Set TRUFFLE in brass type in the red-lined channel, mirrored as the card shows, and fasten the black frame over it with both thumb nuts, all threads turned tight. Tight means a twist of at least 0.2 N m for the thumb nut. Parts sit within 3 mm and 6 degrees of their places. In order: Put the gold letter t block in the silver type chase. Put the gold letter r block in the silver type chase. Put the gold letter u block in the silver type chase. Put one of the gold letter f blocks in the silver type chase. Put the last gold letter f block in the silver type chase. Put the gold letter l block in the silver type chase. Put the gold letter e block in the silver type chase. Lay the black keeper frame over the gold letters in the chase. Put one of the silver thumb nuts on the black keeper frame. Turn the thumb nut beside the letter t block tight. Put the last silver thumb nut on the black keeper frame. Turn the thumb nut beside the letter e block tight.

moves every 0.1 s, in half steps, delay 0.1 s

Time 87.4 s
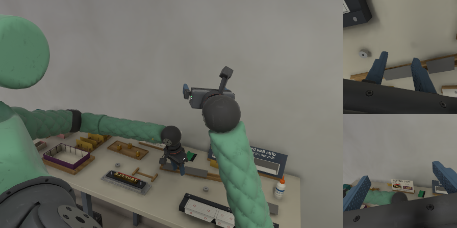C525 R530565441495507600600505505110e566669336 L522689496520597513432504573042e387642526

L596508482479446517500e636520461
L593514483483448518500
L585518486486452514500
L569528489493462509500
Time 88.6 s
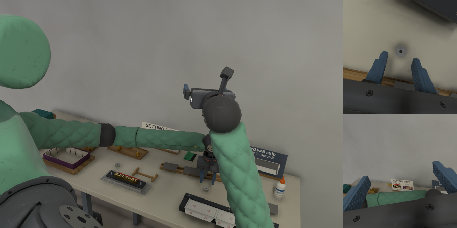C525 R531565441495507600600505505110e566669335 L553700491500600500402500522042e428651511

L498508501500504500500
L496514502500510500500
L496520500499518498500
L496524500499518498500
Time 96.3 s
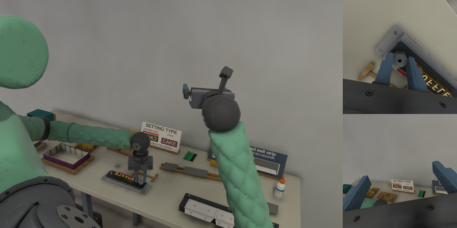C525 R530565441495507600600505505110e566669336 L475702492500600500400500503024e352650519

L501496497502612499500
L501496497502610499500e513470516
L501496497502608499500
L501496497502612499500
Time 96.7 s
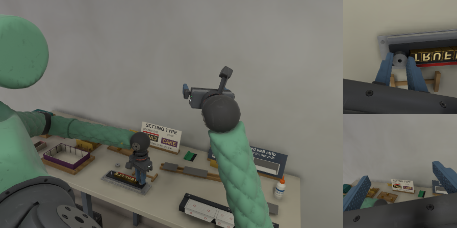C525 R530565441495507600600505505110e566669336 L475702492501600500434501575024e352644523

L501496497503610501500
L501496497503610501500
L501496497500610500500
L501496497500610500500
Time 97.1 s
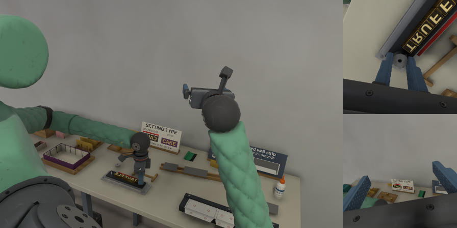C525 R530565441495507600600505505110e566669335 L475703492500600500521500598024e354637526

L501496497502610499500e513476512
L501496497502608499500
L501496497500610500500
L501496497500612500500
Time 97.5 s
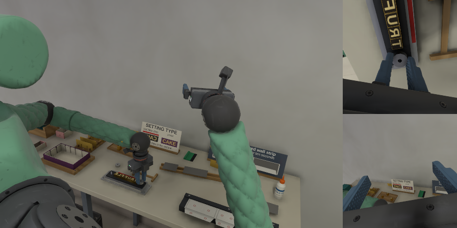C525 R530565441495507600600505505110e566669335 L475703492500600500580500560024e355633527

L501496497502608499500
L501496497502610499500
L501496497502612499500
L501496497500612500500e515478509
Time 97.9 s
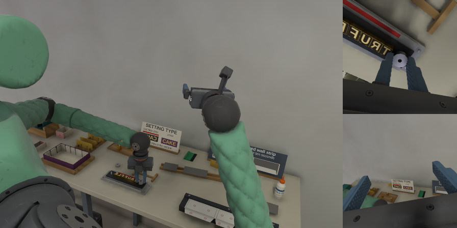C525 R530565441495507600600505505110e566669335 L475703492500600500598500481024e356629529

L499496498500612500500
L501496497502608499500
L499496498502608499500
L499496498502610499500
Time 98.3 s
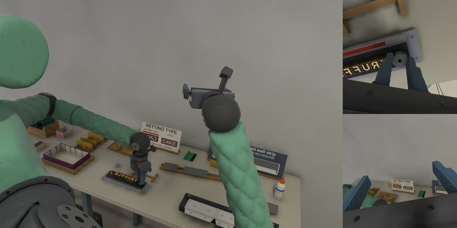C525 R530565441495507600600505505110e566669335 L475703492500600500552500414024e357624530

L499496498502604499500
L501496497502566499500e513488505
hold
L501496497501504502500
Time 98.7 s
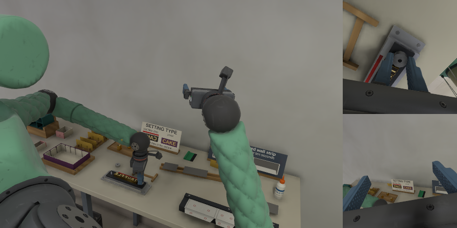C525 R530565441495507600600505505110e566669336 L475703492501600500486500401024e357621532

hold
hold
L499498498502500499510
L499498498502500499508
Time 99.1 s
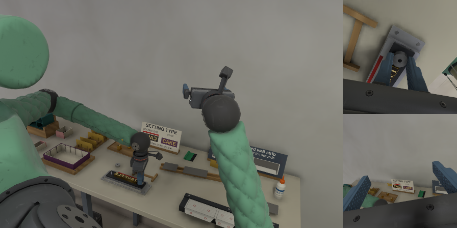C525 R530565441495507600600505505110e566669336 L475703492500600500484500401024e358620532

hold
hold
L499496498500492500500
L501494497500454500500
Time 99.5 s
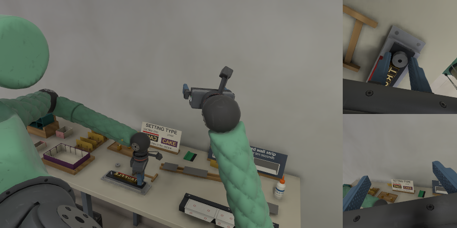C525 R530565441495507600600505505110e566669336 L475703492500600500484500401032e358620532

L500494496499412498500
L498496496499392498500
L499496498500388500500
L501498497498388501500e507520495
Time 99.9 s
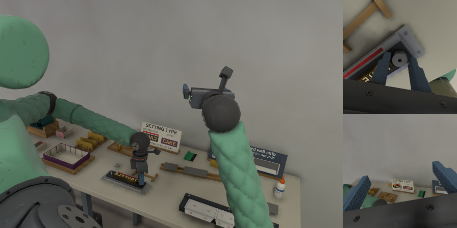C525 R530565441495507600600505505110e566669336 L475702492501600500538500407032e357623531

L501498497498390501500
L499496498500390500500
L498498496500392500500
L498498496500390500500
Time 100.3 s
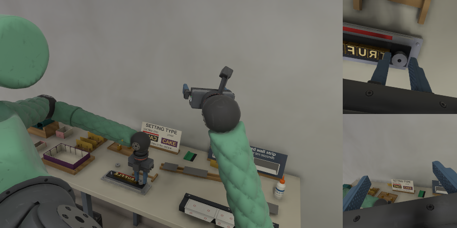C525 R530565441495507600600505505110e566669336 L475702492500600500594500466032e356627529

L499498498500390500500e502520495
L499496498500388500500
L501496497500392500500
L501498497500392500500
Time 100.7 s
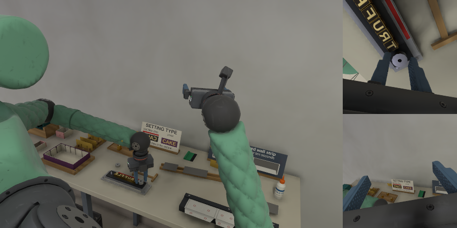C525 R530565441495507600600505505110e566669336 L475702492500600500588500548032e355632528

L499498498500388500500
L499496498500388500500
L500496496500390500500
L500498496500390500500e505524491
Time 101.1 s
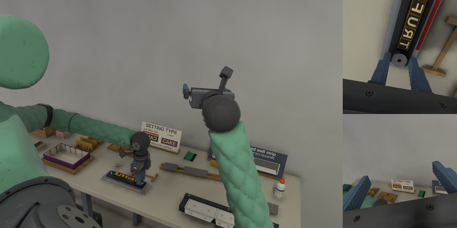C525 R530565441495507600600505505110e566669336 L475702492500600499525500597032e353637526

L501498497502390499500
L501498497500390500500
L498498496500392500500
L499498498500388500500
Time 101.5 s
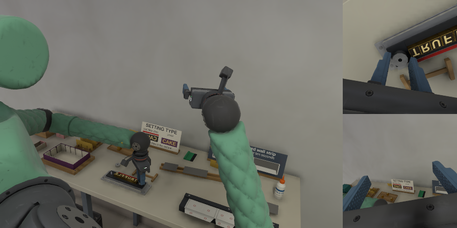C525 R530565441495507600600505505110e566669336 L475702492501600500446501584032e353642523

L499496498500388500500
L499496498500388500500e505528487
L500498496500390500500
L501498497500390500500
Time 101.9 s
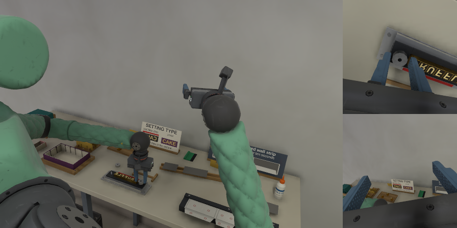C525 R530565441495507600600505505110e566669336 L475702492501600500401501515032e351648520

L499498498500388500500
L499496498500392500500
L498498496498396501500
L500498496500424500500e507524486
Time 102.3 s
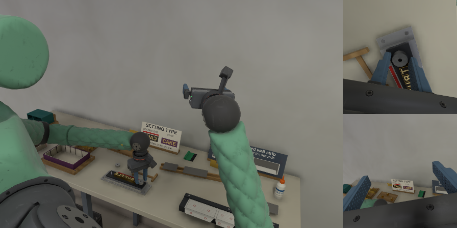C525 R530565441495507600600505505110e566669336 L475702492501600500422501437032e351656516

L499498498500454500468
L499496498500478500500
hold
L501496497
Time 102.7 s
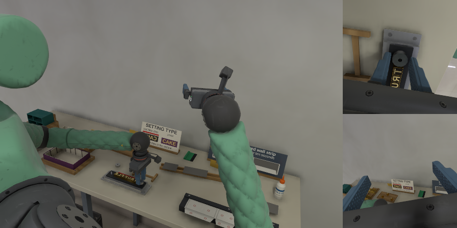C525 R530565441495507600600505505110e566669335 L475702492501600499453500412031e351659514

hold
hold
L501496497500508500500
L501496497502548499500
L501496497502590499500
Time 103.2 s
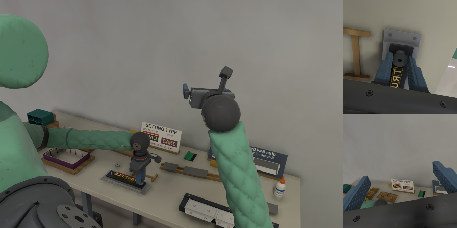C525 R530565441495507600600505505110e566669335 L475702492500600500451500413026e351659514

L501496497500610500500
L501496497502614499500
L501496497502614499500
L500496496502610499500
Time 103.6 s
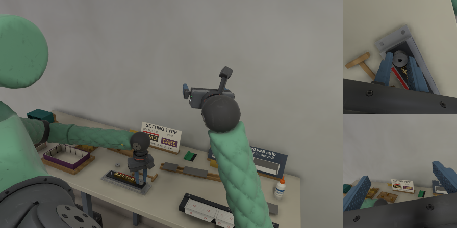C525 R530565441495507600600505505110e566669335 L475702492500600500405500470026e351652518

L500496496502614499500e510468520
L500496496500614500500
L500496496500612500500
L498496496500614500500
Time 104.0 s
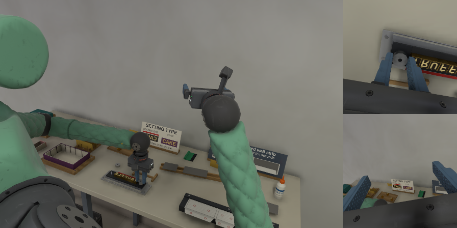C525 R530565441495507600600505505110e566669336 L475702492501600500414500550026e352645522

L498496496500614500500
L499496498500614500500
L499496498502614499500e516472513
L499496498502610499500
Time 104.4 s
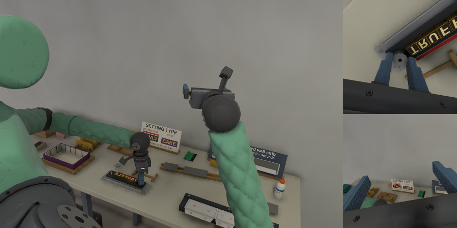C525 R530565441495507600600505505110e566669336 L475702492501600499482501598026e353640524

L499496498502614499500
L499496498503612501500
L499496498503614501500
L499496498502614499500
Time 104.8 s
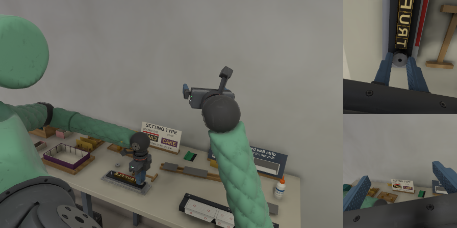C525 R530565441495507600600505505110e566669336 L475702492501600500561500579026e354634527

L499496498500614500500
L499496498502610499500e515478509
L499496498502614499500
L499496498502612499500
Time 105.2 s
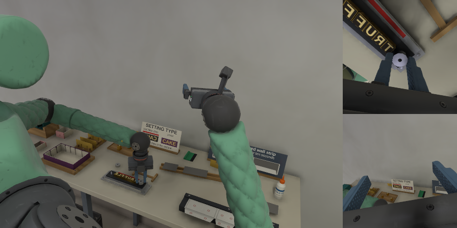C525 R530565441495507600600505505110e566669336 L475703492501600500600499506026e355629529

L499496498502614499500
L499496498503612501500
L501496497503614501500
L501496497500614500500e516478508
